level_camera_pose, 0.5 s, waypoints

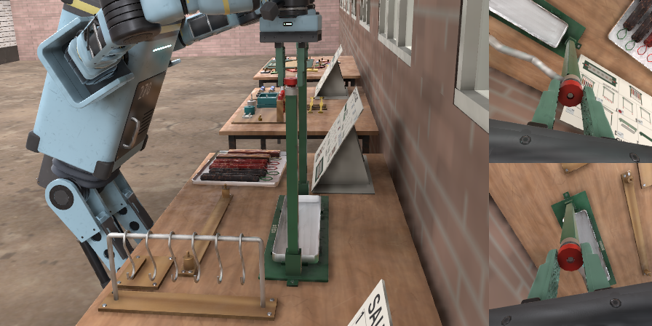R 86 149 1047, 0 100 0, -95 0 31, 27. L 153 146 1496, 0 100 0, -16 0 99, 27. Base. Camera 576, -1 29 96, 100 4 0
R521537512500600500405500531027 L538537624500600500484500599027 B500500500

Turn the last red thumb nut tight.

R521537512500600500461500592000 L538537624500600501565499576000
